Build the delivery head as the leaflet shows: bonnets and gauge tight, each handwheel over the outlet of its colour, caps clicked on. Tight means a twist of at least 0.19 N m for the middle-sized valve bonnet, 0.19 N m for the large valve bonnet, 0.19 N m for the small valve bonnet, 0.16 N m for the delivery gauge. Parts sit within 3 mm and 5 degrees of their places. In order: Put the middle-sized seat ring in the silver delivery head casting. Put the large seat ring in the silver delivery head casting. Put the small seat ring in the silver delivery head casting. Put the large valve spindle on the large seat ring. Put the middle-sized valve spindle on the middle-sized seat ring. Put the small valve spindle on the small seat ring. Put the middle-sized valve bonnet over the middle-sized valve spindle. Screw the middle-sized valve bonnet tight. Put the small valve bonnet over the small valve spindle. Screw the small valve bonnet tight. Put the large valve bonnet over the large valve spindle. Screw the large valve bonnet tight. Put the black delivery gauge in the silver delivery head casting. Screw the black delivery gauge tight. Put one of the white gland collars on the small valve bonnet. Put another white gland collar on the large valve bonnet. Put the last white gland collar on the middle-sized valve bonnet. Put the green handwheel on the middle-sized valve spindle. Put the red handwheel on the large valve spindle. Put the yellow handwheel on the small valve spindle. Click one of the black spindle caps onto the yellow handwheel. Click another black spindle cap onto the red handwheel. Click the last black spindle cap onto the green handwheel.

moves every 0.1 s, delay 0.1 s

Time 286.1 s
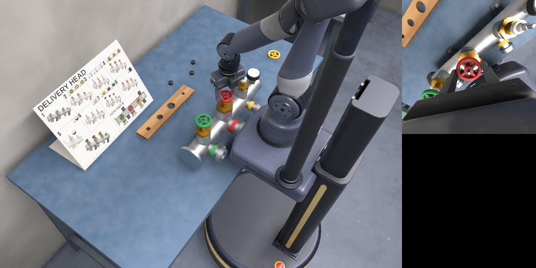C554 R525754475500600500586500551056e572631447

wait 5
R500500501500500500514
hold
hold
hold
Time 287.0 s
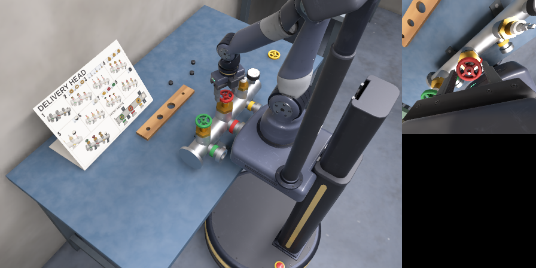C554 R524754475500600500586500551070e572631447

hold
R501492500
R500479500500500500508
R503470507
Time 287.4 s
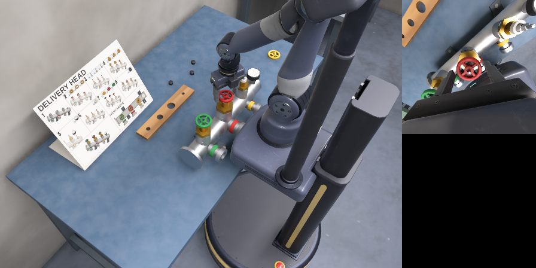C554 R524753475500600500586500551070e573631447

R507467518
R512476530
R516491541500499500500
R517504546
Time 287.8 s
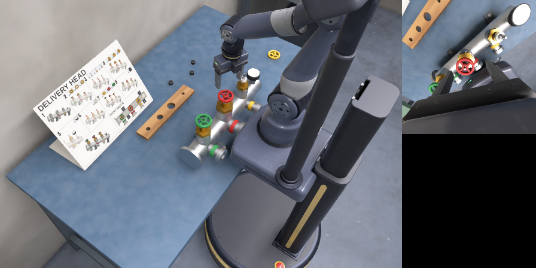C554 R527740482500600500586500551078e581632440

R518512547500499500500
R518517546
R518519546501499499500
R518519544
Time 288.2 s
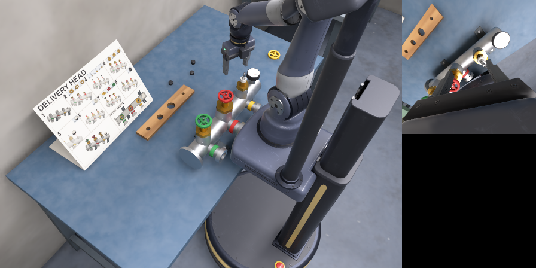C554 R535744502499600499585501553078e572631449

R519520544500499500500
R521520545500499500500
R522520544501499499500
R523520543501499499500
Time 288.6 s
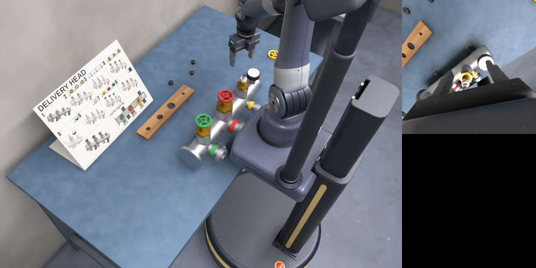C554 R543752522499600499584501554078e565634467

R524521542501499500500
R525521541501499500500
R526521541501499500500
R527520540501498500500
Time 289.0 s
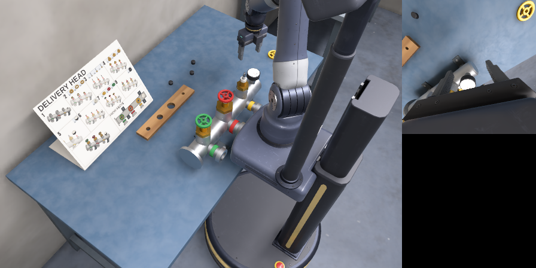C554 R553761540499600499584501555078e565640484

R529520538
R530520538500499499500
R531520537
R531520536501499500500
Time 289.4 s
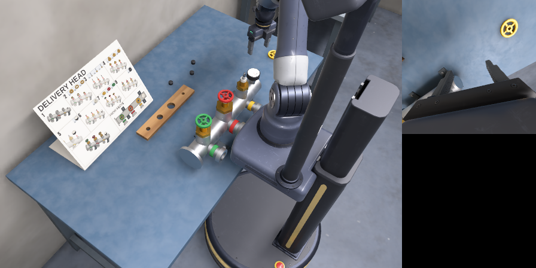C554 R565769557499600499582501557078e570649500

R531520535501499500500
R531521535
R530522535
R527523532501499500500
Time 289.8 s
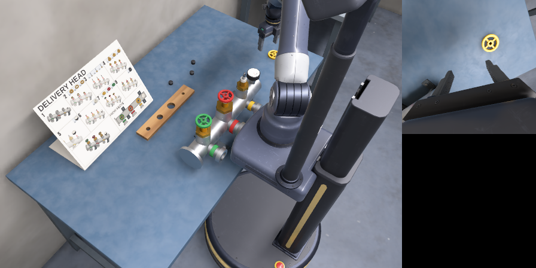C554 R580779575499600499582501558078e578664516

R524524527
R518523520
R512522514
R506518508
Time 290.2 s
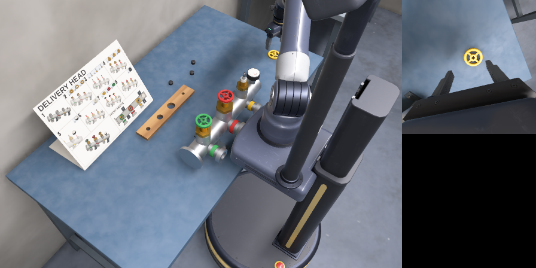C554 R589788585499600500581501558078e583673523

R503514502
R500508500
R500504499
hold
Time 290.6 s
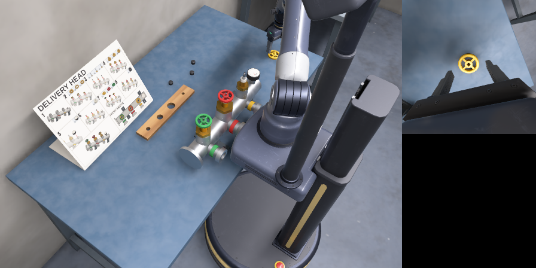C554 R591795588499600500581501558078e584679526

hold
hold
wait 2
R499499498
hold
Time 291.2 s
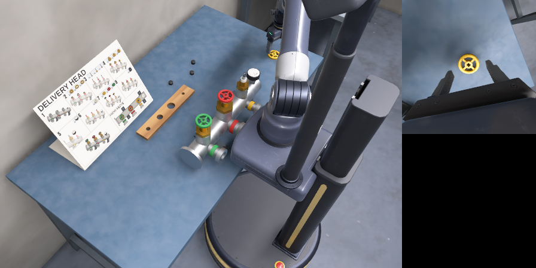C554 R591795587499600500581501558078e584679526

hold
R500500499
R499507498
R499515498
R499517498
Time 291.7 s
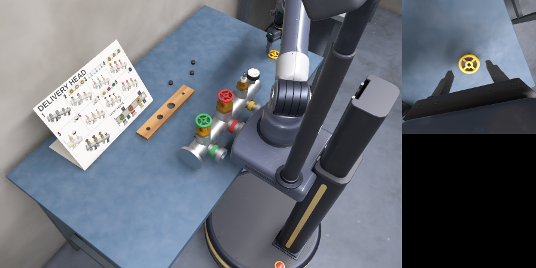C554 R591796587499600500581500558078e584679526

R500515499
R500512499500499499500
R500508499
R499504499500500500500
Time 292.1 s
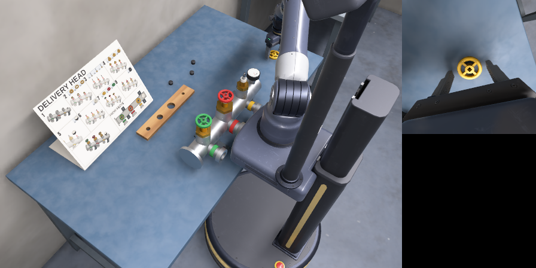C554 R591804587500600500581500559078e584684529

hold
hold
R500499499500500500460
R500499499500500500460
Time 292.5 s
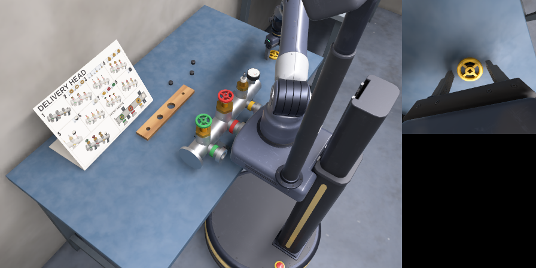C554 R590804587500600500581500559078e584685529

R500499499500500500460
R500499499500500500460
R500500499500500500460
R500500499500500500490
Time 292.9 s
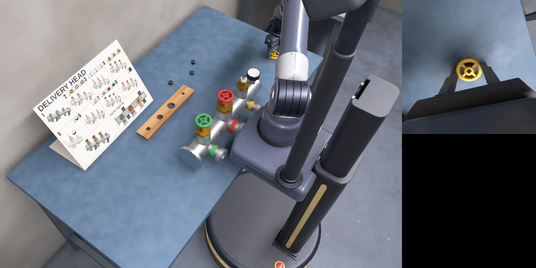C554 R590804587500600500581500559057e584685529

R500498499500500500490
R499488497500500500490
R497475493
R491468484500501500500
R485466474500502500500
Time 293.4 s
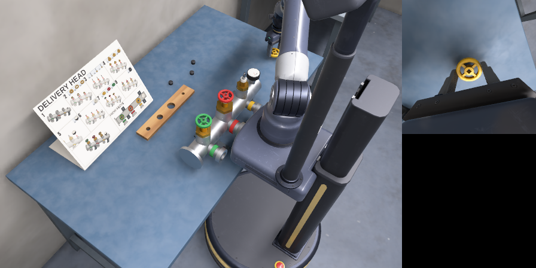C554 R590798585500600500581500558057e583680527

R482466468500502500500
R480468465500502500500
R479471463500502500500
R479472462499502500500
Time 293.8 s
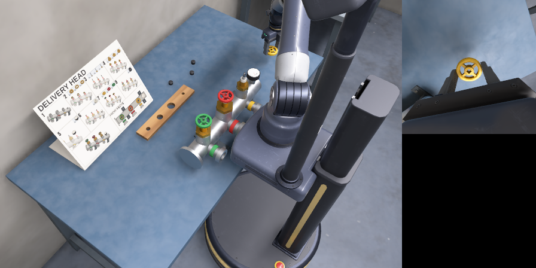C554 R582784571500600501583500556057e579664516

R479473462499503500500
R478473461
R478473461500502500500
R479474462500503501500
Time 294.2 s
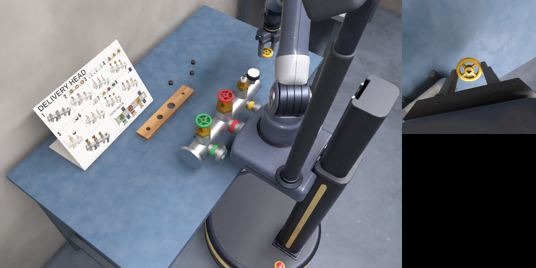C554 R572772554500600500585499553057e573650502

R479474462499503501500
R479473462499503500500
R479474463
R478473462500502500500
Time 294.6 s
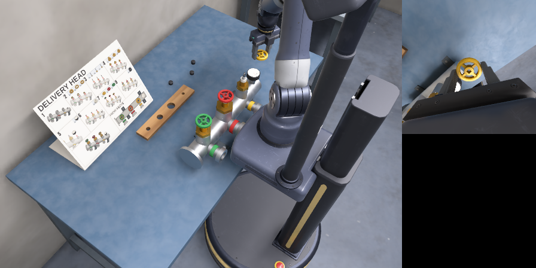C554 R563761537500600500587500549057e570640484

R479474462500503500500
R479474462
R479475462499502501500
R479477463499502501500
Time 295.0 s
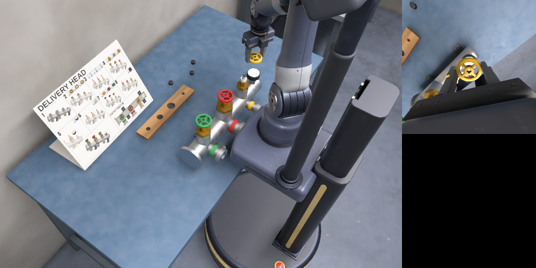C554 R553748519500600501589499546057e570632459

R480481465499502500500
R481485468
R485495475
R489504482499501501500
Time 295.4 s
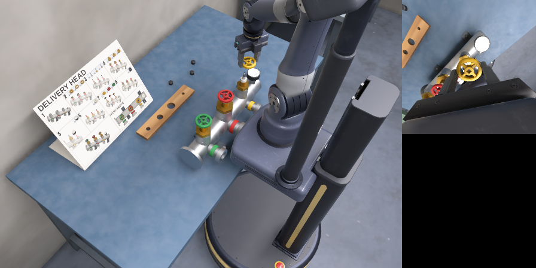C554 R546742506500600501590499544057e573631447

R494510491
R498510497
R499506500
R500502501
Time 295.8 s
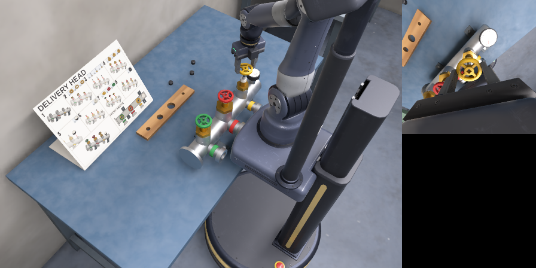C554 R543746502500600500590500543057e573631446

hold
hold
R500500500
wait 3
R501500501
hold
hold
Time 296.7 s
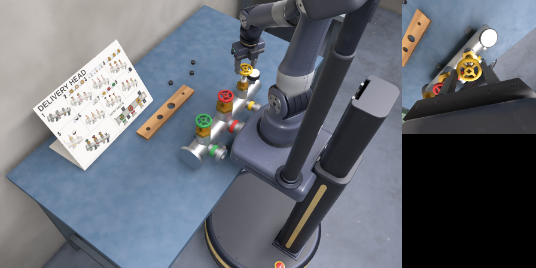C554 R543746502500600500590500544057e573631447

hold
R500501500
R500504500
R501505500
R501505500
